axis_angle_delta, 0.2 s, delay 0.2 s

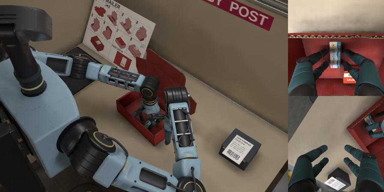R 403 -210 966, 0 0 -100, 65 76 0, 40, tips 18 -28 131, 19 28 131, -19 28 131, -19 -28 131. L 455 -31 832, 0 0 -100, 0 100 0, 37, tips 18 26 131, 19 -27 131, -19 -26 131, -19 26 131. Base. Camera -88 -618 1919, 43 49 -76, 75 -66 0

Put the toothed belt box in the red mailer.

right position: 0.0 0.0 0.0; rotation: -0.97 -0.25 -0.02 0.1; thumb: 0.0 -0.1 0.0; index: 0.0 0.0 0.0; middle: 0.0 0.0 0.0; ring: 0.0 0.0 0.0
left position: -0.5 3.4 8.5; rotation: -0.01 -0.02 -1.00 5.2; gripper: 4.6; thumb: 0.0 0.7 0.0; index: 0.0 -0.6 0.0; middle: 0.0 -0.6 0.0; ring: 0.0 0.6 0.0
base: 0.0 0.0 0.0
